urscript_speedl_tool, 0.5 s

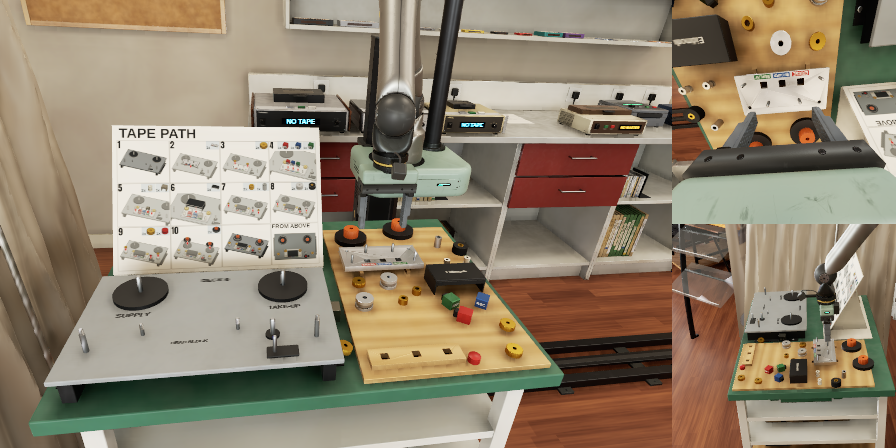R 120 405 820, 0 100 0, -99 0 -16, 79. Base. Camera 509, 2 45 89, 100 -5 0

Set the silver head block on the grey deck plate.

speedl(in_tool([-0.002, -0.001, 0.038, 0.02, 0.01, 0.00]), a=5)
rq_move(72)
set_base([0.000, 0.000, 0.000])
